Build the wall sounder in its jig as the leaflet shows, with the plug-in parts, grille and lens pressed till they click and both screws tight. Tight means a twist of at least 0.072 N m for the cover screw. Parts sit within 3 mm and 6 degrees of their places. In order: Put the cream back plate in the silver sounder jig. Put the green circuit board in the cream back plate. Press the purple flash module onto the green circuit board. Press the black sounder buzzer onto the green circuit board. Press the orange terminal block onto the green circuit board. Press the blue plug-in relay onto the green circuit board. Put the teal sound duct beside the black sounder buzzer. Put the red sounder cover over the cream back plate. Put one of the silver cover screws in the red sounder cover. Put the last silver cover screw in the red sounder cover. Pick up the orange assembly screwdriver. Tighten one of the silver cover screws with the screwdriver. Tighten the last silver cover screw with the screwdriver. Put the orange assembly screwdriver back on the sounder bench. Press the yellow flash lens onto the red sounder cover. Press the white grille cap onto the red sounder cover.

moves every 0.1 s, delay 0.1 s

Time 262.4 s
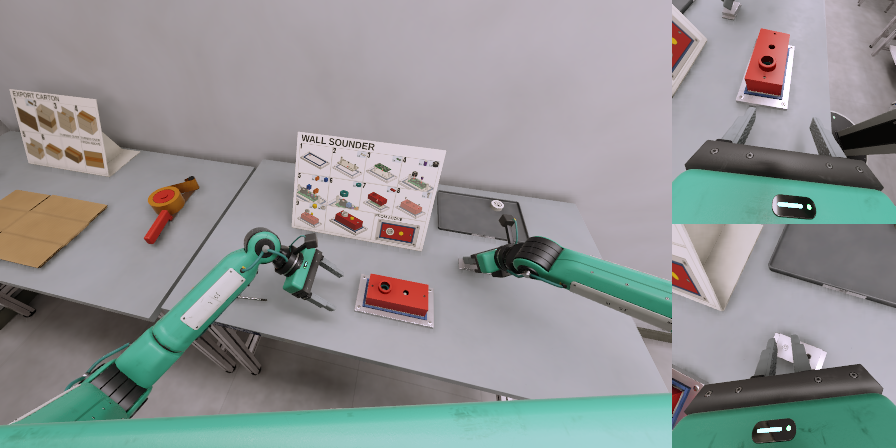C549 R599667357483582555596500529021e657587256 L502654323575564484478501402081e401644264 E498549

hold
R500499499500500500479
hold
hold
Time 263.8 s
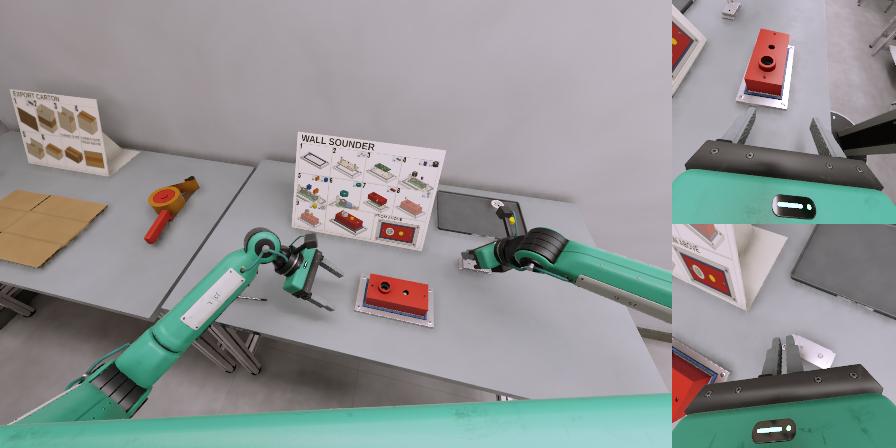C549 R590657354477582552592500540008e658584256 L502654323575564484478501402081e401644264 E498549

R445486482500481500500e494508515
R446488482500481500500
R446487482500480500500
R447487481500480500500
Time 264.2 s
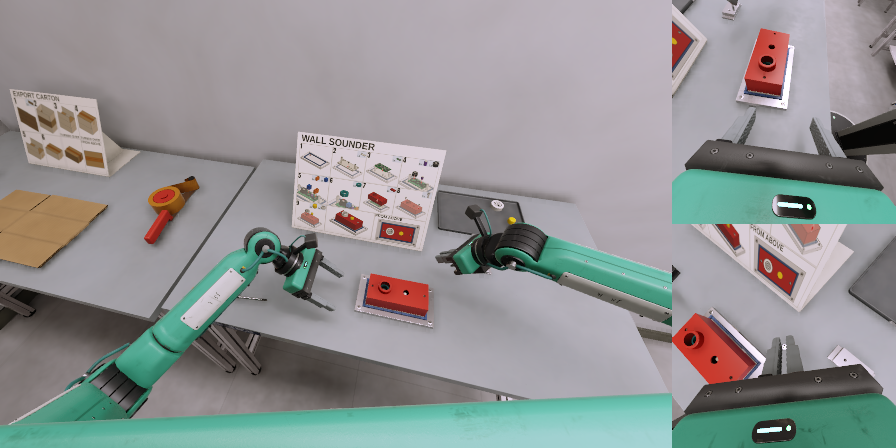C549 R568651347465582544577499563008e656587261 L502654323575564484478501402081e401644264 E498549

R447488481500481500500
R447489481499482500500
R450493482499484500500
R456498484500486500500e481516525
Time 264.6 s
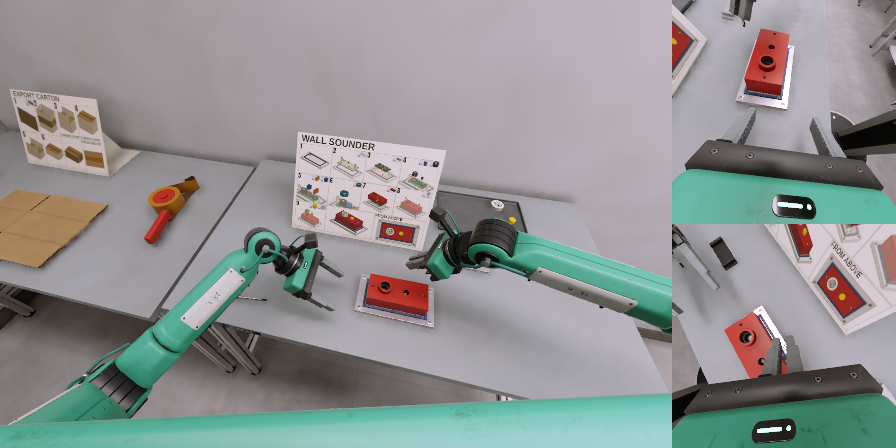C549 R546647339454583532557500582008e650595270 L503654323575564484478501402081e401644264 E498549

R470504489500490500500
R484508494500494500500
R494507497
hold
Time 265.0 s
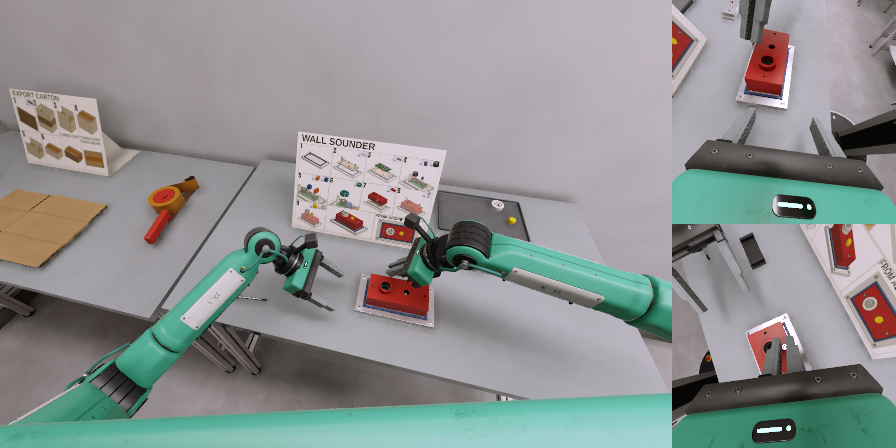C549 R535649335451583526546500589008e644600277 L503654323575564484478501402081e402644264 E498549

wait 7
R500499499
hold
hold
hold
hold
hold
hold
R489500495
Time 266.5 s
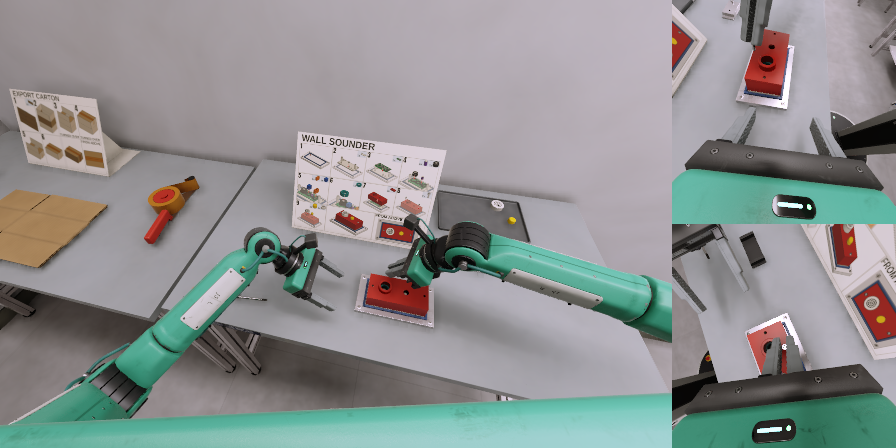C549 R535650336451583526546500589008e644600277 L503654323575564484478501402081e401644264 E498549

R478502491
R473503490
R475503491500500499500
R483506494
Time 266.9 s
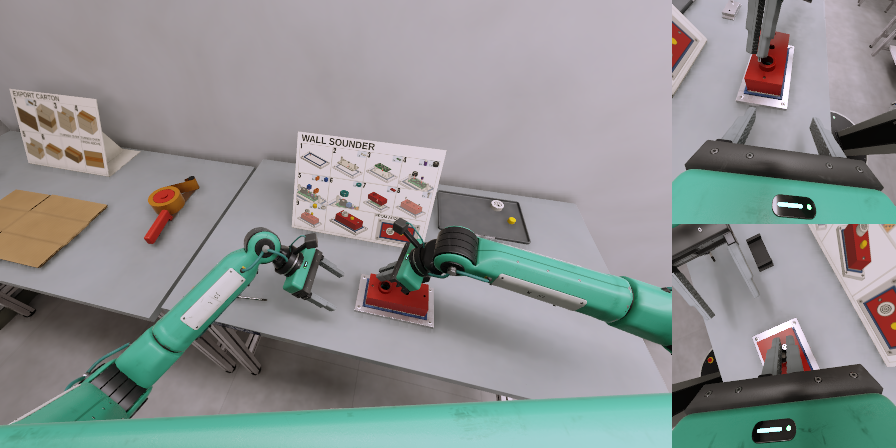C549 R528651333451583526546500589008e640605280 L503654323575564484478501402081e401644264 E498549

R492509496
R498507498
hold
hold
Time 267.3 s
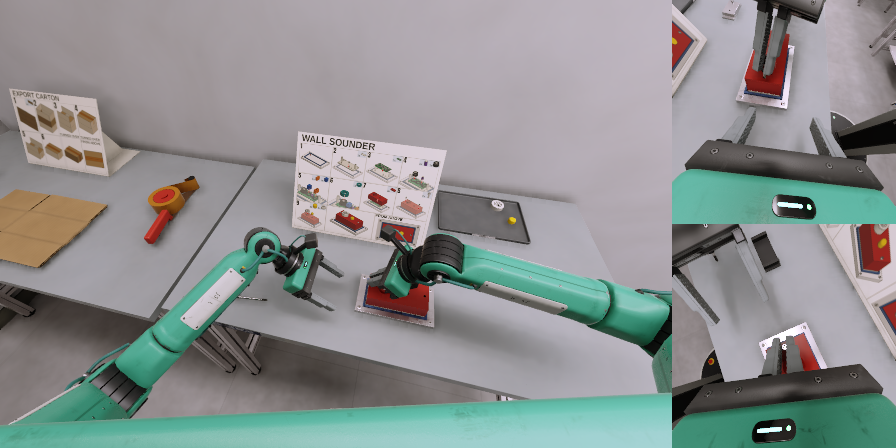C549 R524654331451583526547500589008e636609282 L503654323575564484478501402081e401644264 E498549

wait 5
R500500499
R500504499
R500507499
R499508499
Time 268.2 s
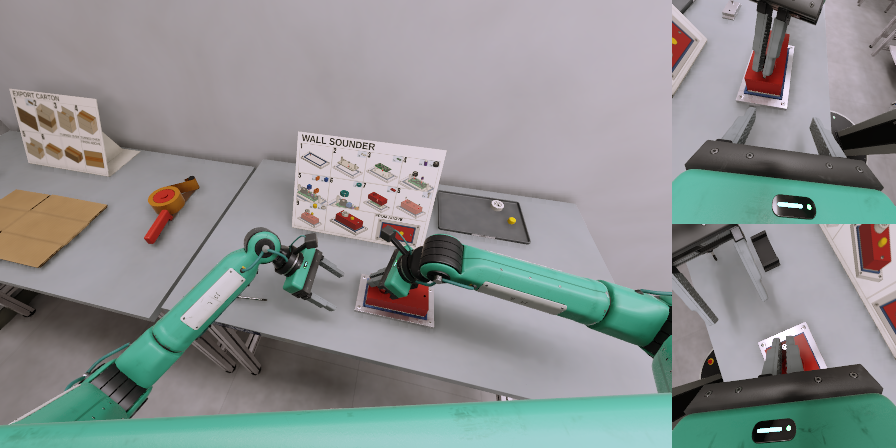C549 R524655332451583526547500589008e636609281 L503654323575564484478501402081e401644264 E498549

R499507499
R499504499
hold
hold
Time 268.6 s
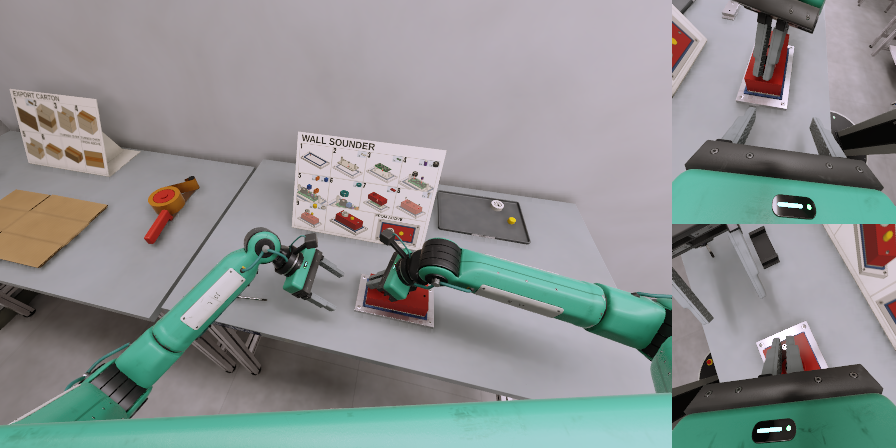C549 R524657332451583526546500589008e636610281 L503654323575564484478501402081e401644265 E498549

R500503498500500499512
hold
R499501499
hold
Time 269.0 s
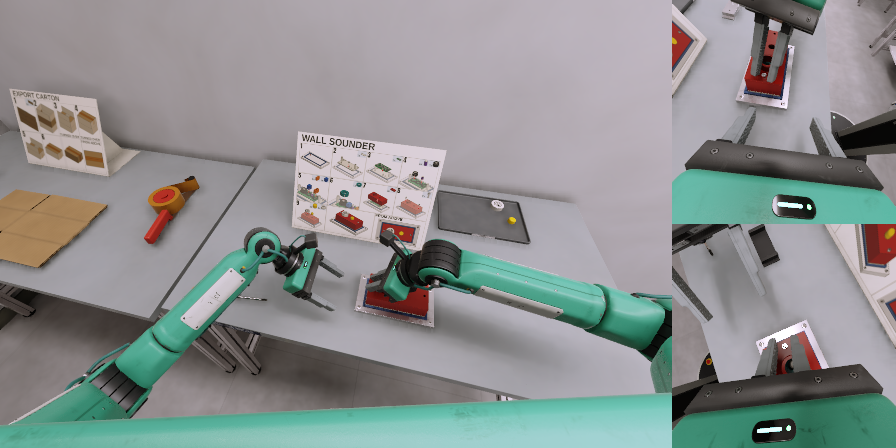C549 R524658332451583526546499589020e636610281 L503654323575564484478501402081e401644264 E498549

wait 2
R500494499
R502488500500501500500
R515483504500505500500
R531482508500509500507e520478489
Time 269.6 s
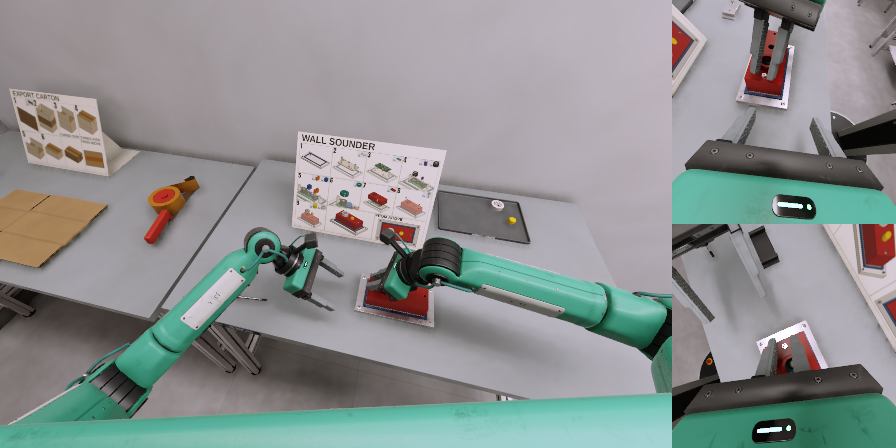C549 R525656332452584526547499588020e636609281 L503654323575564484478501402081e401644264 E498549

R544487511500511500500
R549494511501512500500
R551499512500514500500
R550500512500514500500
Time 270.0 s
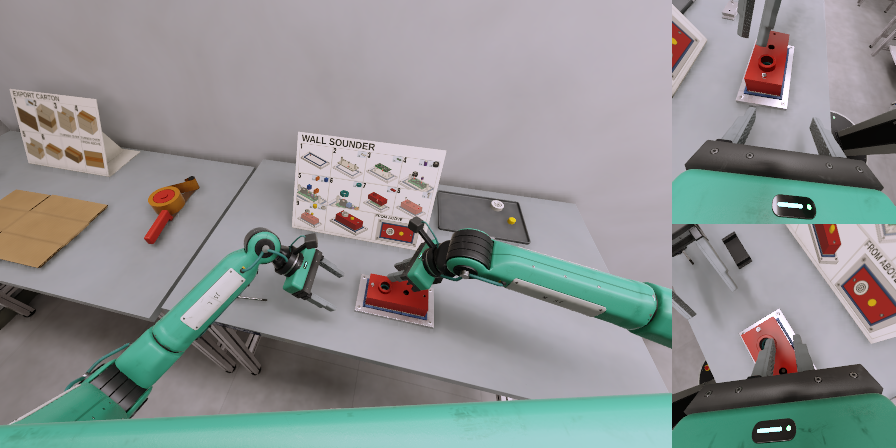C549 R541651336456583533560499580027e646600273 L503654323575564484478501402081e401644264 E498549

R550502513500515500500
R551504513500515500500
R551506512500515500500
R550507511500515500500
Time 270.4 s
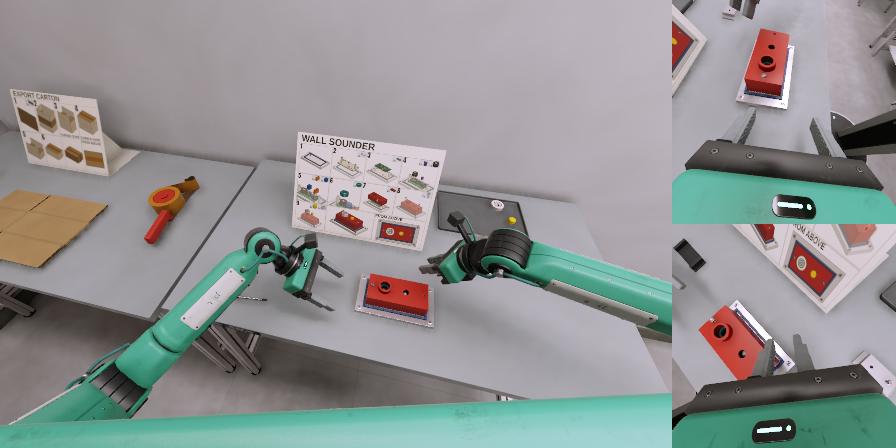C549 R563652342464583542575500566027e655591262 L503654323575564484478501402081e401644264 E498549

R550507512501514500500
R551508512501514500500
R550509512500514499500e506484491
R549510511500513499500
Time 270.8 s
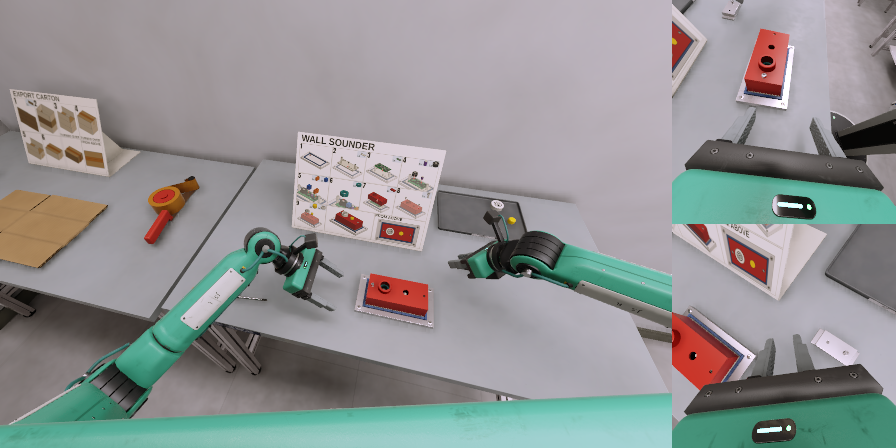C549 R584655348473583549587500549027e659583254 L502654323575564484478501402081e401644264 E498549

R545509510500511500500
R538508507500510500500
R528505506500507499500
R518503504500504499500
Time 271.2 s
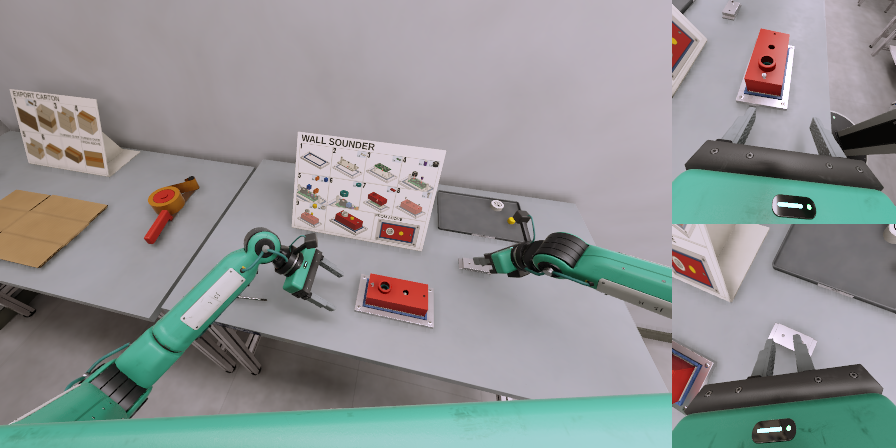C549 R604659352481583553594500533027e661578251 L502654323575564484478501402081e401644264 E498549

R508500501
R502499499
R499499499501500500500
hold
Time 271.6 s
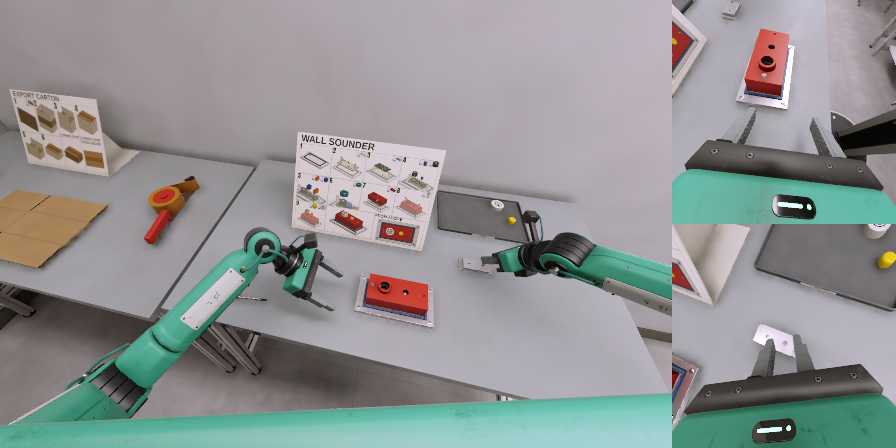C549 R609660353484583553595500530027e661577251 L502654323575564484478501402081e401644264 E498549

hold
R499498499
hold
hold
R498498499
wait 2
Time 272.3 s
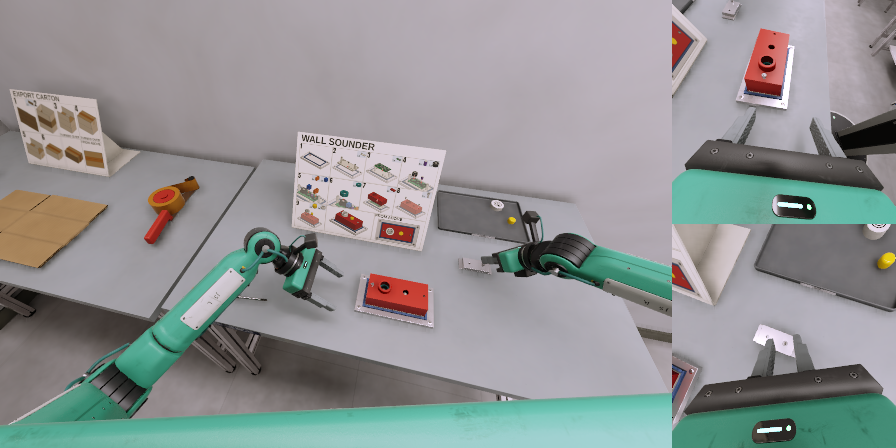C549 R608660353484583554595500530027e661577251 L502654323575564484478501402081e401644264 E498549

hold
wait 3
R498507502500500499494
R497515504
R497517503
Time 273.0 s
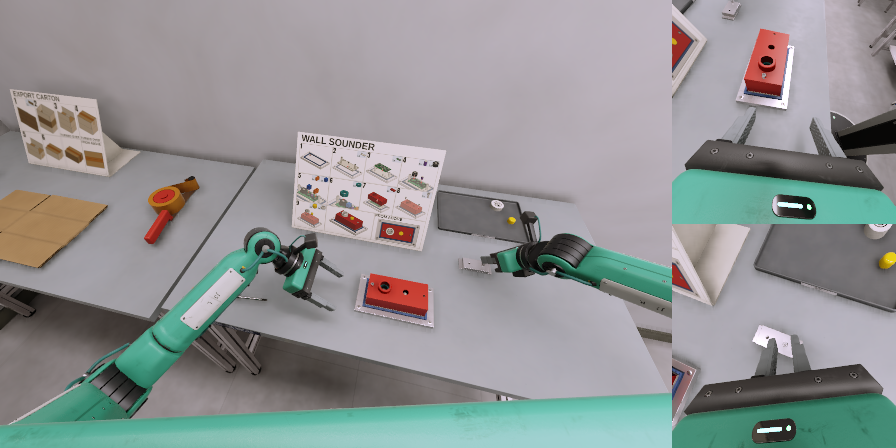C549 R608662354484583554595499530021e661578251 L502654323575564484478501402081e401644265 E498549

R499513501
R499507499
hold
hold
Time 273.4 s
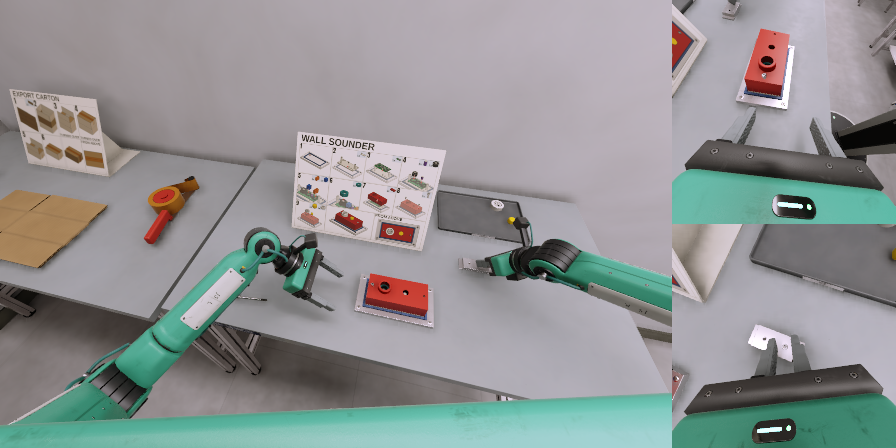C549 R608667355484583554595499530021e659582253 L502654323575564484478501402081e401644264 E498549

R499498499500500499479
hold
R499498499500500500500
hold
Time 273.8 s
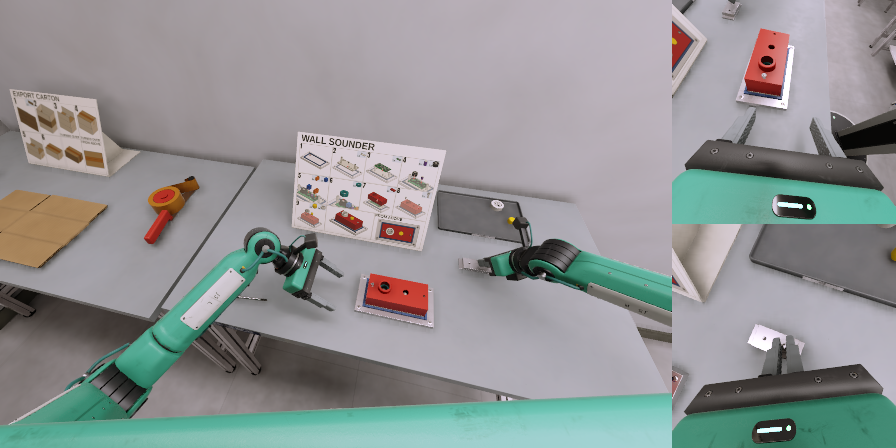C549 R608667355485583553595498530008e659583253 L502654323575564484478501402081e401644264 E498549

hold
hold
R499490500
R497481499500498500500
R487476492500492500500
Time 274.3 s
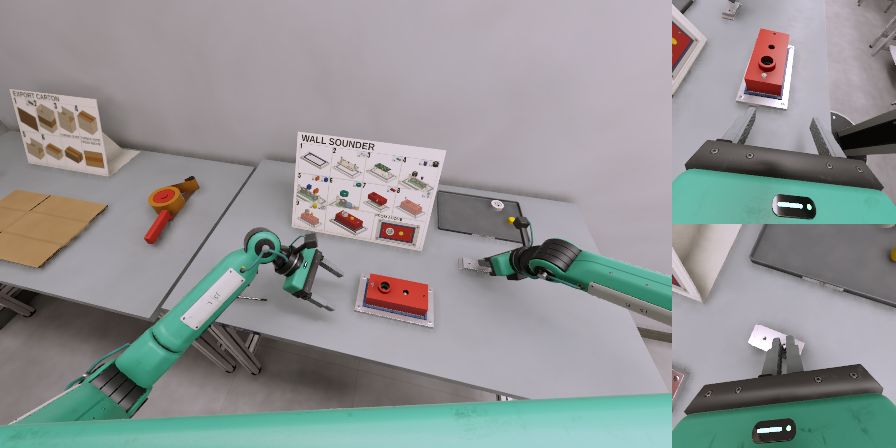C549 R608666355485583553596499530008e659582253 L502654323575564484478501402081e401644264 E498549

R474475485500485500500
R466479481500481500500
R463485479500480501500
R463490479500480501500
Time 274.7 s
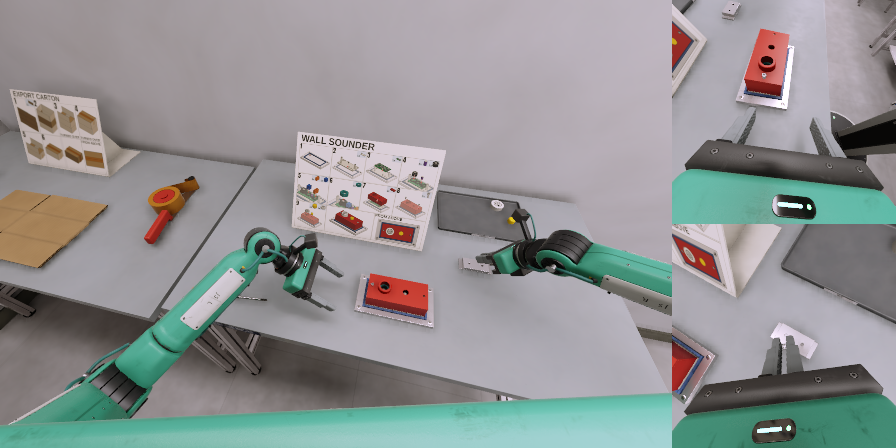C549 R599657350475583550588498547008e661577251 L502654323575564484478501402081e401644265 E498549

R464491480500480501500
R464492479500480501500
R464492479500480500500
R465492479500480500500
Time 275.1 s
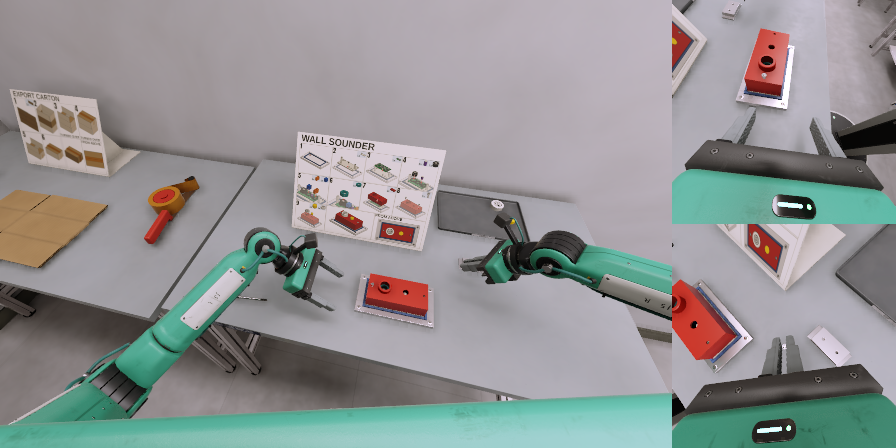C549 R584653342461583540571499570008e661577252 L502654323575564484478501402081e401644264 E498549

R464492479500480500500
R464492478499480501500
R464493477499480501500
R464497477500481500500e493512516
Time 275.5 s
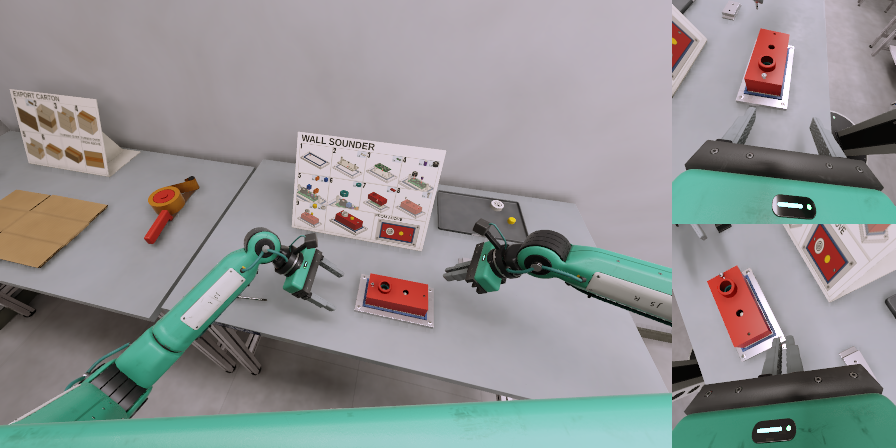C549 R569650333451583527548499588008e660580255 L502654323575564484478501402081e401644264 E498549

R467501479500484500500
R476505486500488500500
R487509491500493500500
R494507496500497500500
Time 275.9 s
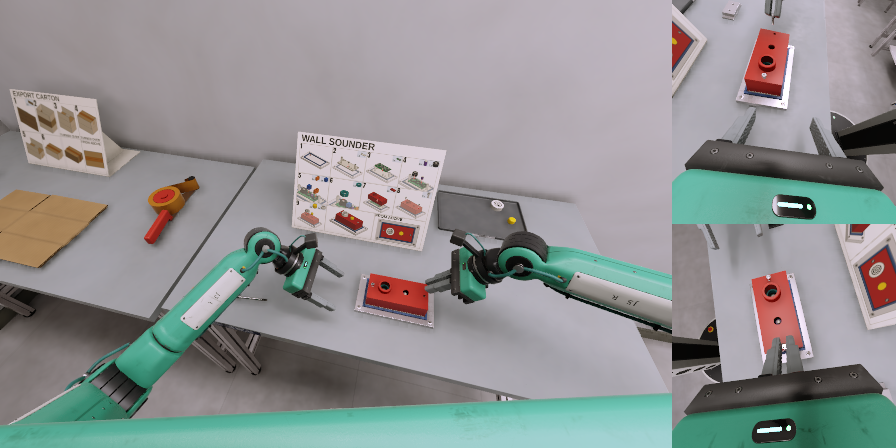C549 R557651325446583514526500597008e657585260 L503654323575564484478501402081e401644264 E498549

hold
R499499499
R500499499500500500500
hold
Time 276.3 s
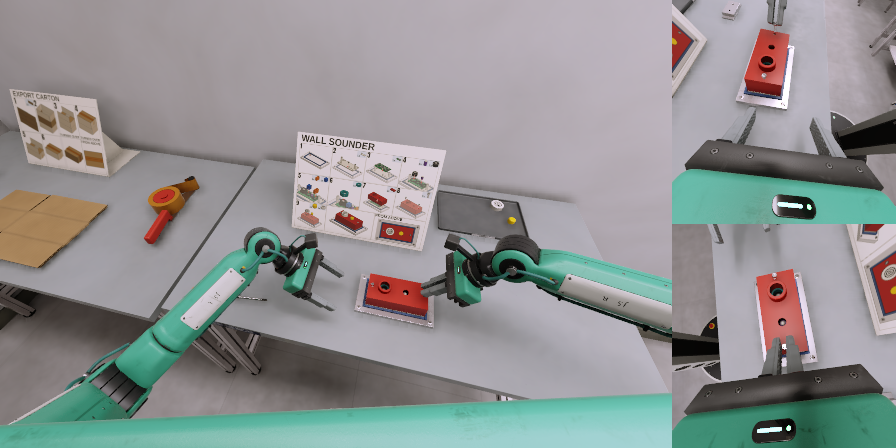C549 R555653324446583513523500597008e656587261 L503654323575564484478501402081e401644264 E498549

hold
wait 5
R499500499
hold
hold
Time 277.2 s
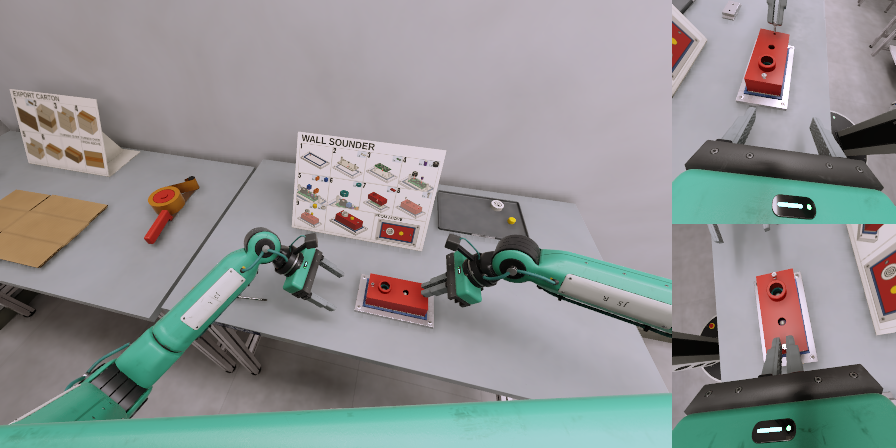C549 R555653324446583513523500597008e656587261 L503654323575564484478501402081e401644264 E498549

hold
R500501499
R500503498501500500500
R500505498
R499507499
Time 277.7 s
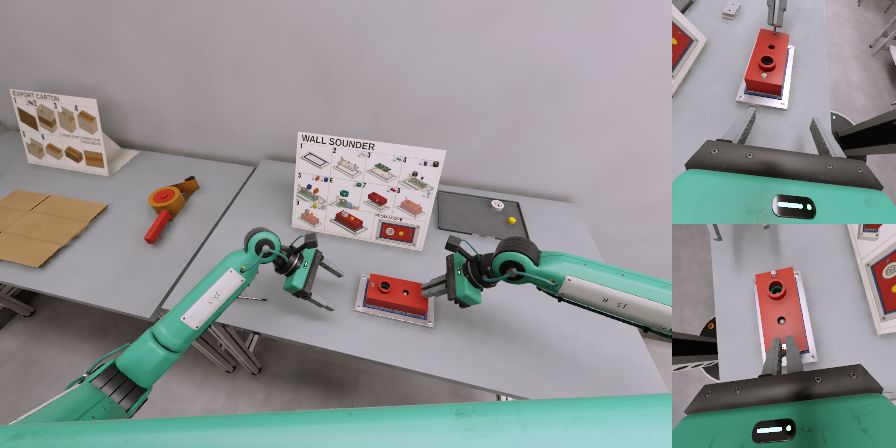C549 R556654324446583513523499597008e656587261 L503654323575564484478501402081e401644264 E498549

R499508499
R499508499
hold
hold
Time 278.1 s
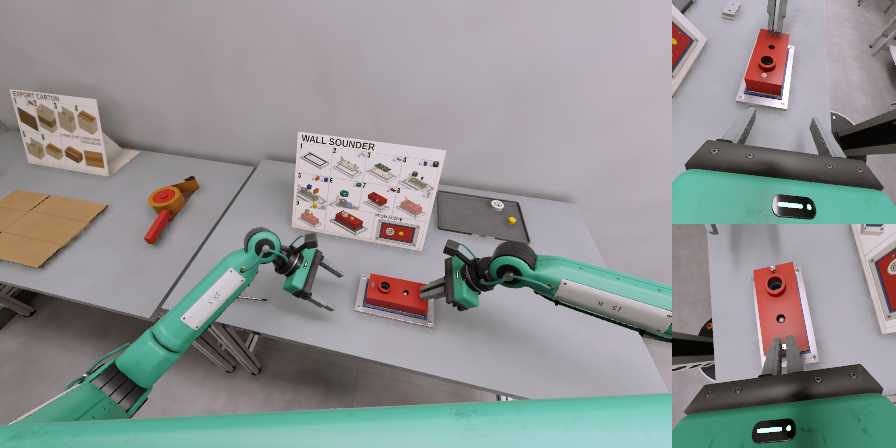C549 R556657324445583514523499597008e656588261 L503654323575564484478501402081e401644265 E498549

hold
R499503499500500499512
hold
hold
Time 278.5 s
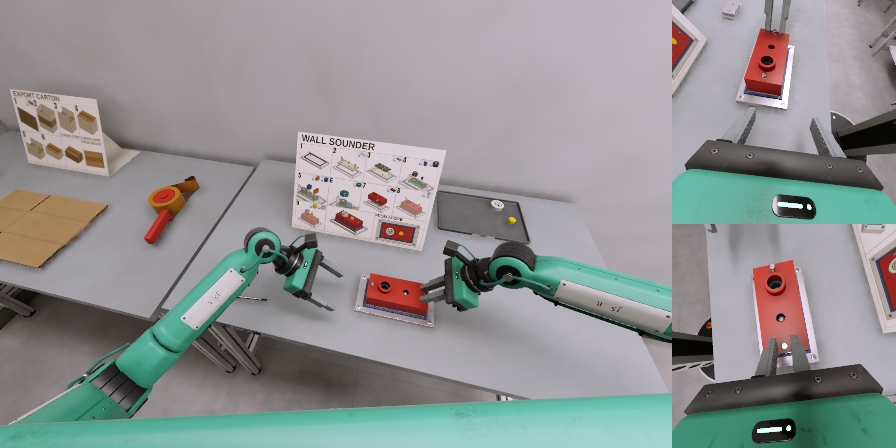C549 R556658324446583514523499597020e656589261 L503654323575564484478501402081e401644265 E498549

hold
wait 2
R499494499 L491502489
R496488499500500500500 L482504478
R481481500500499501500 L473506468
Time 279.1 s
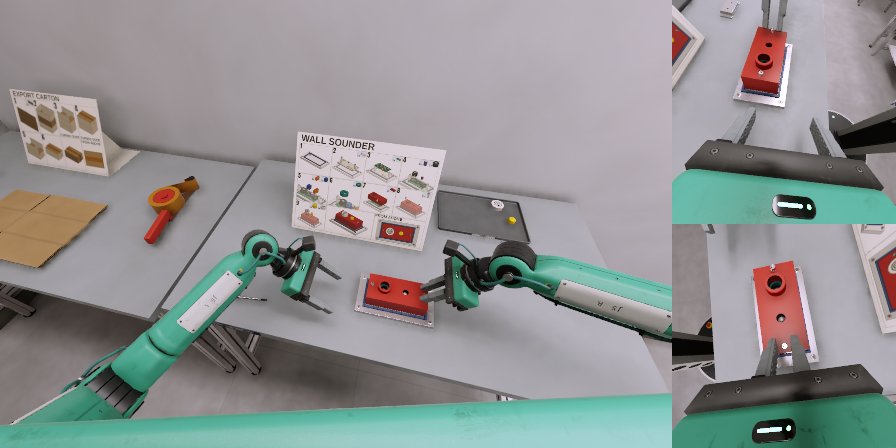C549 R555657324446583513523499597020e655588260 L500655320575565484478501402081e400644263 E498549

R464480500500499502535 L468507462
R451486501501499502500 L466508459
R446493502501499503500 L467508458e468491457
R444497502501498503500 L469509458e470488456
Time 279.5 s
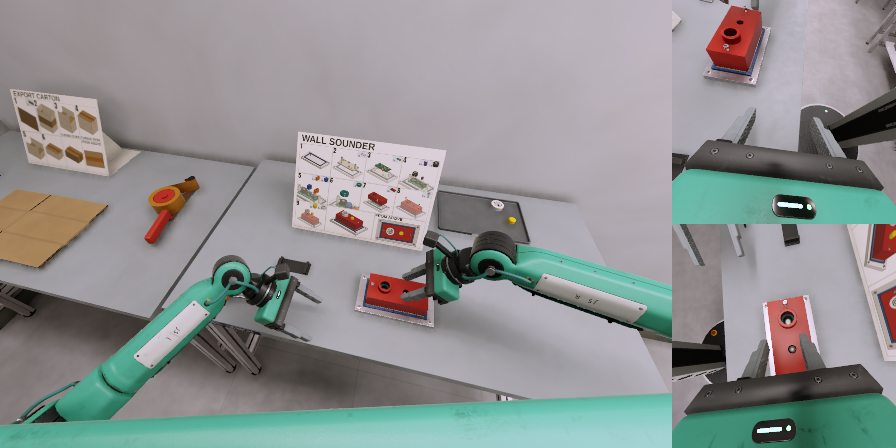C549 R540650325444582513522499598054e651594268 L488658305575565485479502402081e387642248 E498549

R445499501501498503500 L472509456e470484456
R444499501501498503500 L476508454
R444499501501498503500e461528531 L480508451
R445499502501498504500e459525529 L486508450
